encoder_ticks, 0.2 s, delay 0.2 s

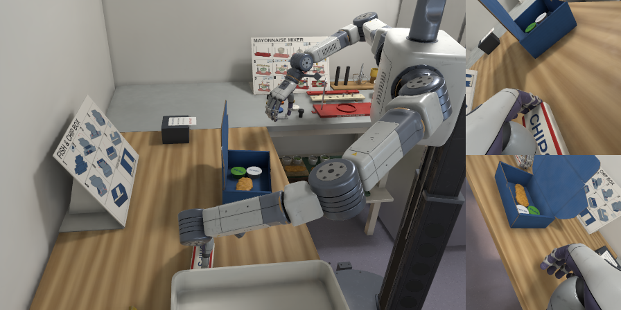R joints 95 85 -118 122 90 -35 -19, 420 -302 127, 1 0 -100, 64 76 0, 66, tips 15 6 124, 21 88 126, 4 88 126, -12 88 121, -28 90 109. L joints 63 52 -86 51 129 -67 -98, 567 401 17, 0 -1 -100, -16 99 -1, 96, tips 15 19 120, 21 -108 123, 4 -107 125, -13 -108 121, -28 -101 104. Torso joints 786. Base. Camera 368 1148 797, 15 -85 -51, -98 -18 1
3133,3020,706,3434,3072,1655,1829,66,15,6,124,21,88,126,4,88,126,-12,88,121,-28,90,109,2769,2644,1075,2633,3511,1288,928,96,15,19,120,21,-108,123,4,-107,125,-13,-108,121,-28,-101,104,786,0,0,2048

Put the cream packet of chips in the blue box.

3133,3020,706,3434,3071,1655,1829,66,15,6,124,21,89,126,4,88,126,-12,88,121,-28,91,109,2768,2645,1075,2632,3511,1288,926,93,15,8,123,21,-103,125,4,-105,125,-13,-104,121,-28,-101,105,786,0,0,2048
